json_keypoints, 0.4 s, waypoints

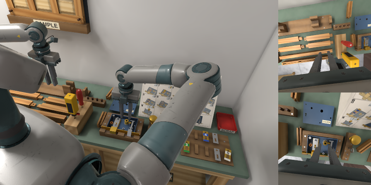R 529 12 97, -1 -1 -100, 28 -96 1, 30. L 426 386 231, -1 0 -100, 28 -96 0, 24. Base. Camera -41 -332 805, 69 34 -64, 47 -88 5
{"right": {"points": [529.9, 13.3, 217.2, 522.3, 36.4, 97.1, 536.1, -11.5, 97.4]}, "left": {"points": [426.4, 386.3, 351.3, 431.7, 364.4, 231.4, 419.3, 407.1, 231.3]}, "base": [0.0, 0.0, 0.000]}

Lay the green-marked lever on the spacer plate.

{"right": {"points": [559.5, -152.3, 217.9, 551.0, -126.6, 97.9, 566.2, -179.1, 98.0]}, "left": {"points": [426.6, 385.6, 351.4, 431.9, 363.9, 231.4, 419.4, 406.6, 231.4]}, "base": [0.2, 0.0, 0.001]}
